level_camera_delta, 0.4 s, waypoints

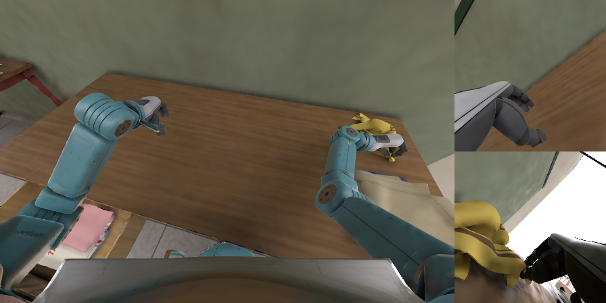R 630 481 334, 70 71 -11, 70 -71 -10, 0, tips 15 37 126, 22 52 126, 1 51 125. L -217 361 372, 0 97 26, 0 26 -97, 50, tips 15 -14 125, 21 -80 125, 5 -80 125. Base. Head 0 55. Camera 1314, 0 82 57, 100 0 0

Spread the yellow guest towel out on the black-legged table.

R493478496t505543477i496472485m504488493 L500500500500500500501i500500500m500500500 B500500500
